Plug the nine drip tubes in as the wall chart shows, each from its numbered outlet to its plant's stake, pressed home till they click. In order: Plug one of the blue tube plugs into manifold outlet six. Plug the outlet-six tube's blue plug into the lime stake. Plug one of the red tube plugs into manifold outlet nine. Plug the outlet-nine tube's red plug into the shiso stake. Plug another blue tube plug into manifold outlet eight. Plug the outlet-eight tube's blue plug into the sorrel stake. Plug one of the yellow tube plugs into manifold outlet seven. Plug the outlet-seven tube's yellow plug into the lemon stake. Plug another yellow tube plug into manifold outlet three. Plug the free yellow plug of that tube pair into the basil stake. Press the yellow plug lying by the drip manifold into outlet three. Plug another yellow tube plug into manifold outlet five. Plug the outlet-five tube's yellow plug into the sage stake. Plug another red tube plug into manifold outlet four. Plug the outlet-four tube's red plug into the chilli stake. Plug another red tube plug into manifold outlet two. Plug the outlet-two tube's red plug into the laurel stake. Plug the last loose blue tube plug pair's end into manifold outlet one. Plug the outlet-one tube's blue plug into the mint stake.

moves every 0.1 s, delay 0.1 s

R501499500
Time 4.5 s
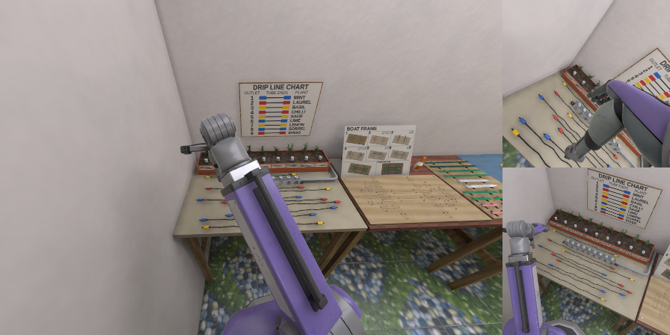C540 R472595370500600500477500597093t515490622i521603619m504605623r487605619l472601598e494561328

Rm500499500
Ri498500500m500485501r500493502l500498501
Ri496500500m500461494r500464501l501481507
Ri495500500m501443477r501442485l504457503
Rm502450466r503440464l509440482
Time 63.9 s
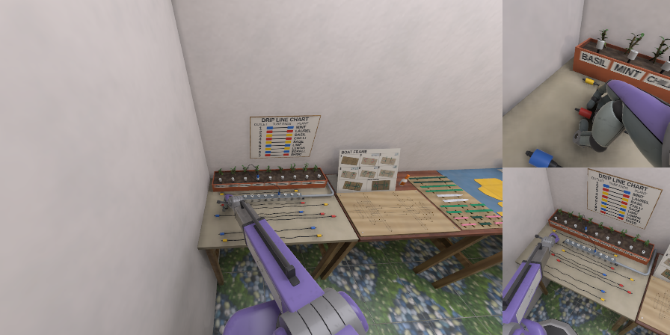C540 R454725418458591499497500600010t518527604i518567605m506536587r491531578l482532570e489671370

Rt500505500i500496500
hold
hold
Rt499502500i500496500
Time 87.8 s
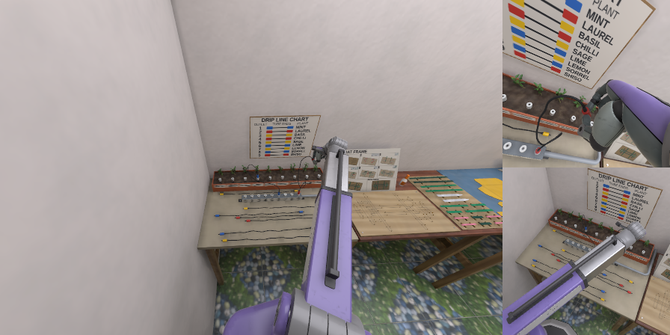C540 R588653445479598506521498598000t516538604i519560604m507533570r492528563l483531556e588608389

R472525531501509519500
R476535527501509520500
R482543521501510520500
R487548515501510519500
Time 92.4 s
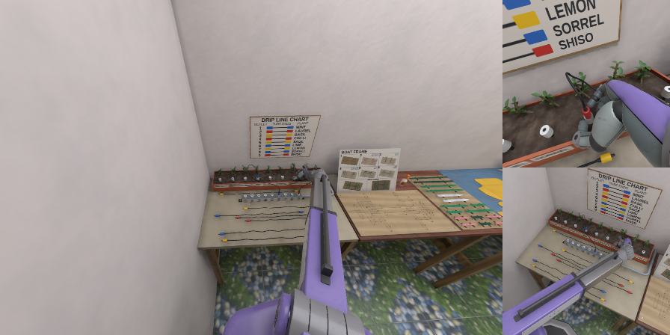C540 R573700462431568525545514588012t517526605i517570605m506535582r491530575l482531565e588658400

Rm500501503l500501505
Rr500500501
Rm500501502
Rm500500502
R502493498
R507482496500499499500
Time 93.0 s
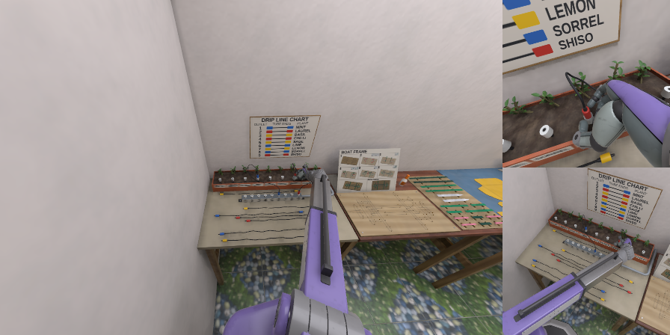C540 R573700462431568525545514588012t517526604i517570605m506536586r491531579l482532570e588658400

R508468494500498498500t500501499
R505454491501496497500t500504499i500496499m500500498r500499498l501500500
R492449487501495496500t500501500i500499500m500501500r500500499l500500501
R475452481501494496500t500503499i500497499m500500499
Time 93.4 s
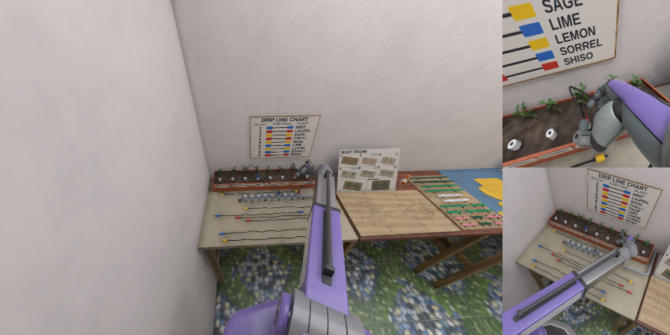C540 R575687459432570523543512590009t517528604i518568605m506536586r491531578l482532570e590649399

R459463477500494496500t500499500i500500501m500500501
R450473474501493496500
R446482473501493496500
R443488472501493496500
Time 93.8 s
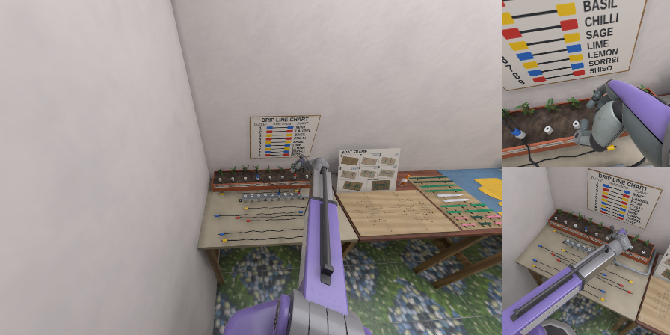C540 R560673451435574518536509593009t517528604i518568606m506536587r491532578l482532570e579635392

R443493473500494496500
R443496472500494496500
R443499472500494497500
R444501472501493497500
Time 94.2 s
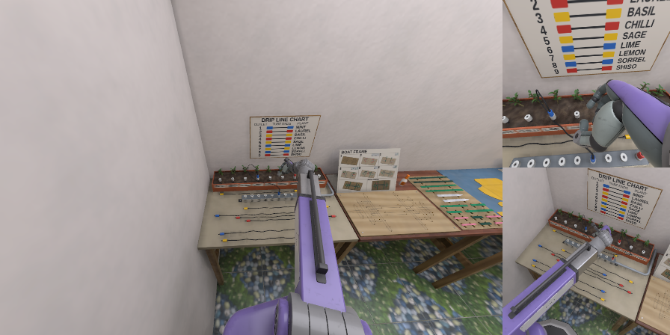C540 R538671440438578514529506595010t517527604i518568606m506536587r491532578l482532570e561631382

R444504472501493496500
R444506472501493496500
R444508472500494496500
R445510473500494496500
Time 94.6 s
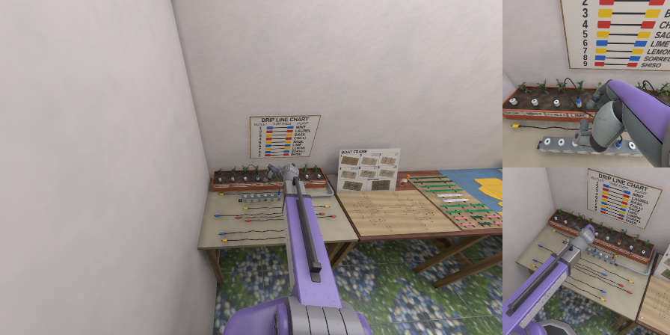C540 R516673430442581510521504598010t517527604i518568606m506536587r491532578l482532570e543632373

R446513473500494496500
R446516473500493496500
R446519474501493496500
R448521475501494496500
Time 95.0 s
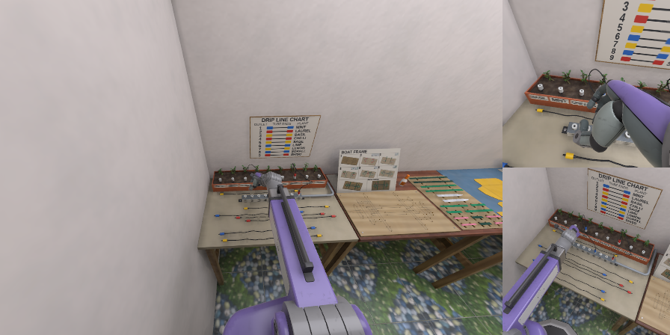C540 R495679419446584505514502599010t517527604i518568606m506536587r491532578l482532570e526635364

R450525475501494496500
R451527475500494496500
R452530476500493496500
R453533477500493496500
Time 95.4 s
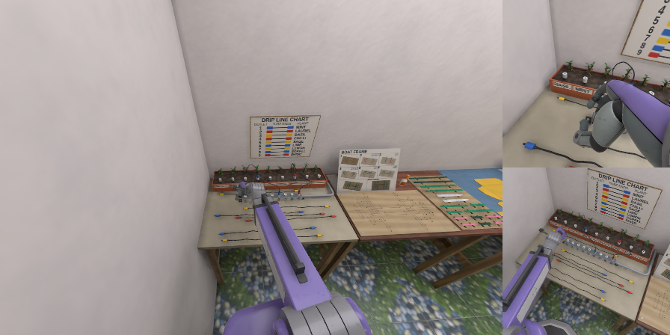C540 R473691409452588502505501600010t517527604i518568606m506536587r491532578l482532570e506644356

R456536478500494496500
R458538479501494497500
R463537482501495497500
R472534486500495497500
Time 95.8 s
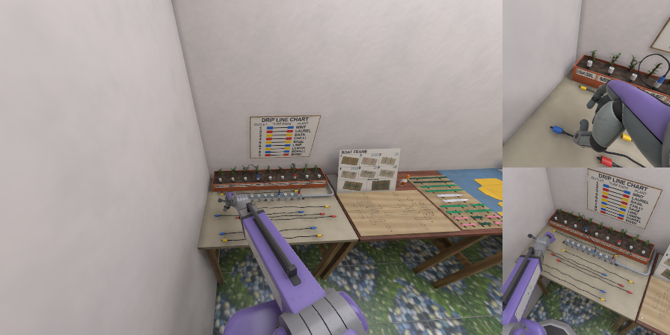C540 R458704402456590499498500600010t517527604i518568606m506536587r491532578l482532570e496652353

R480529491
R488524494
R494516497
R498508498
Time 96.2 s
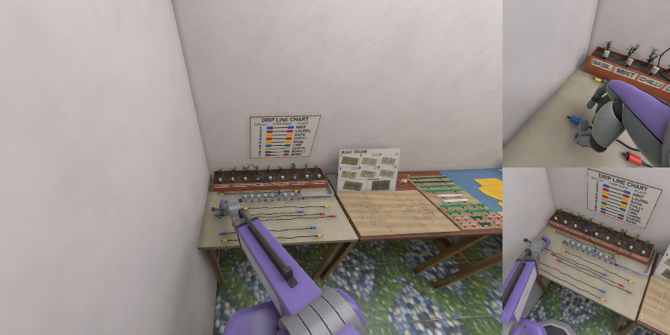C540 R451715398458591497494500600010t517527604i518568606m506536587r491532578l482532570e488661351

hold
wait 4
R502499500
hold
hold
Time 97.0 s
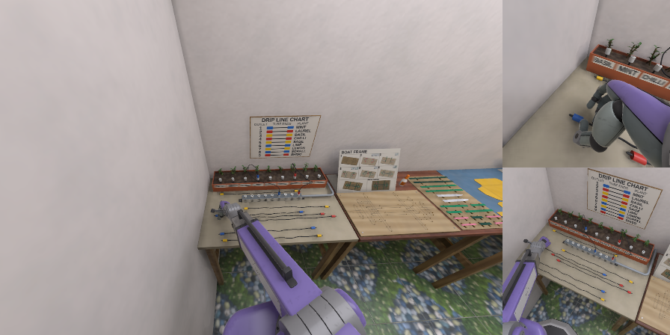C540 R450716398458591497494500600010t517527604i518568606m506536587r491532578l482532570e487663351

hold
R498506499
R495514499501500500500
R494518500
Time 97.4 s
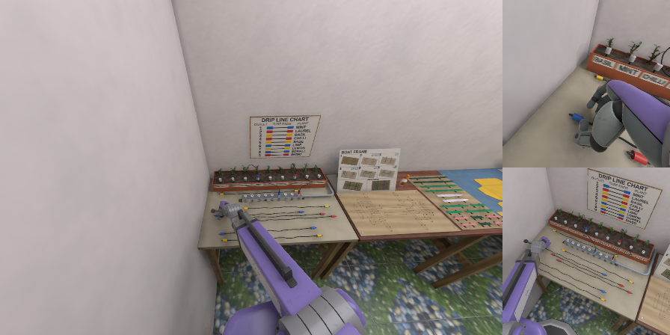C540 R450718398458591497494500600010t517527604i518568606m506536587r491532578l482532570e487664351

R495517500
R497514500
R498511499
R499506499
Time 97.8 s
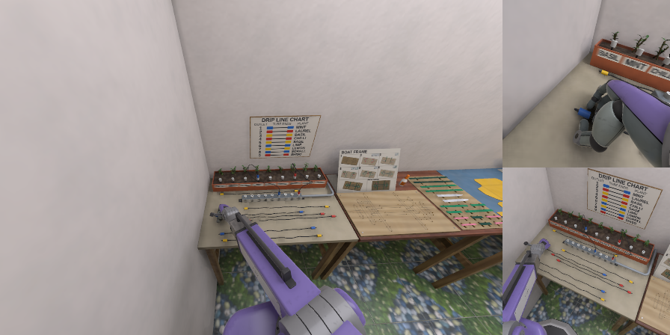C540 R448725398458591498494499600010t517527604i518568606m506536587r491532578l482532570e485670351

R500503499i500501500
Rt500501500i500499500
Rt500504500i500496500
hold
Rt500504501
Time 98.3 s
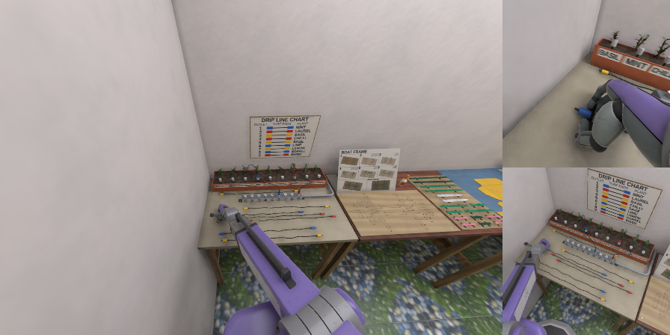C540 R448725398458591498494499600008t518528603i518566604m506536587r491532578l482532570e485671352

Ri501496500
hold
Rt499502501i500496500
Rt499503501i500496500
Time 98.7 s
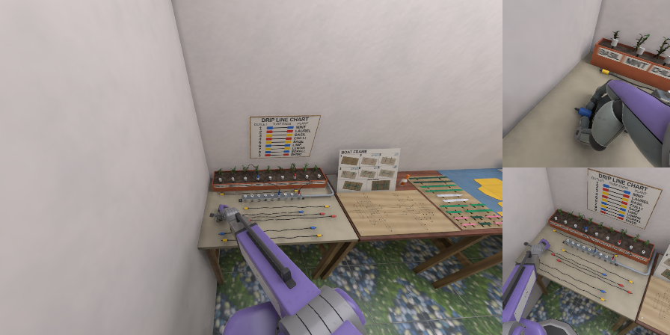C540 R448725398458591498494499600002t518532603i519561604m506536587r491532578l482532570e485671352

Rt499503501i500496500
Rt500503499i501497498
Rt501511494i503489492m500499497r500499496l501500498
Rt501519489i504482486m500498496l502499496
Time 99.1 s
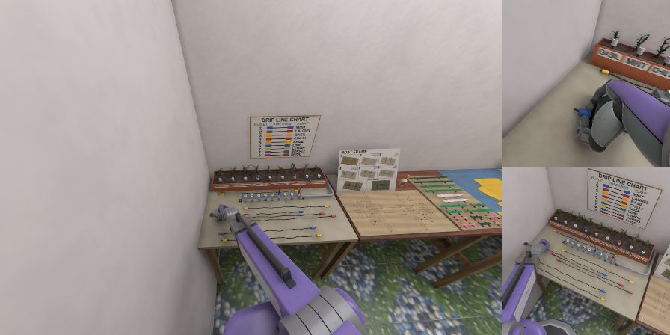C540 R448725398458591498494500600000t518534604i519559604m506536587r491532578l482532570e485671352

Rt502521487i503480484m500498496r500499496
Rt502523486i501481486m500498496r500499496l502499496
Rt502523485m500498496r500499496l501499496
Rm500499496r500499496l501499496
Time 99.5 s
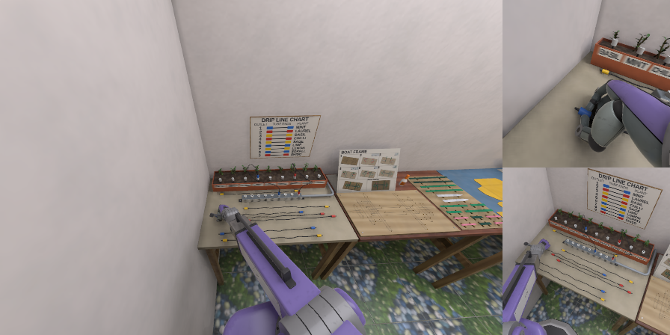C540 R448725398458591498494500600000t519535604i520556602m506534582r491530575l483531566e485671352

Rt502522484m500499496r500499496l501500496
Rm500499496r500499496
R501500501m500499496r500499496l501500498
R501496501m500499496r500499496l500500498
